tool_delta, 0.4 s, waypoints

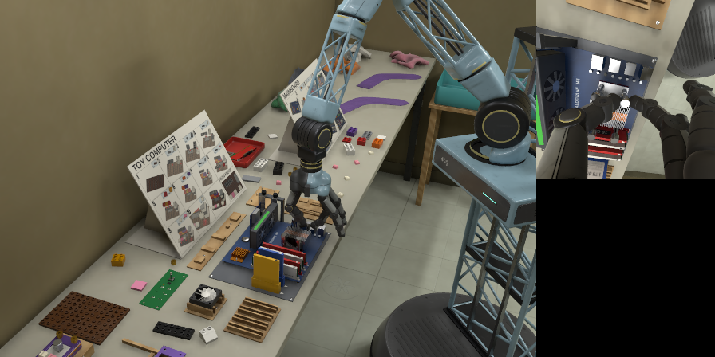R 131 950 1397, 2 100 -1, 98 -2 -21, 10, tips 0 -19 175, 30 95 176, 0 15 178, -30 96 176. Camera 1015, 1 50 87, 100 -1 0

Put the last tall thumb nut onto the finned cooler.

R499499500500499560490t500507497i500500499m500489496r500500500
